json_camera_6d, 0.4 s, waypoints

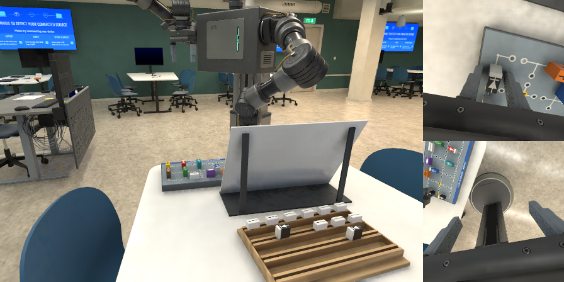R -126 -364 1146, 0 95 32, -76 -21 62, 110. L 150 103 1045, 0 95 32, -98 6 -18, 36. Base. Camera 479, 0 -95 -32
{"right": {"position": [-0.126, -0.364, 1.146], "rotation": [-0.655, 0.244, -0.715, -0.755, -0.210, 0.621], "gripper": 0.110}, "left": {"position": [0.150, 0.103, 1.045], "rotation": [0.186, 0.311, -0.932, -0.983, 0.063, -0.175], "gripper": 0.036}, "base": [0.000, 0.000, 0.000]}

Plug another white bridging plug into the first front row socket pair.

{"right": {"position": [-0.126, -0.363, 1.145], "rotation": [-0.655, 0.244, -0.715, -0.755, -0.210, 0.621], "gripper": 0.110}, "left": {"position": [0.155, -0.005, 0.954], "rotation": [0.049, 0.327, -0.944, -0.999, 0.016, -0.046], "gripper": 0.036}, "base": [0.000, 0.000, 0.000]}
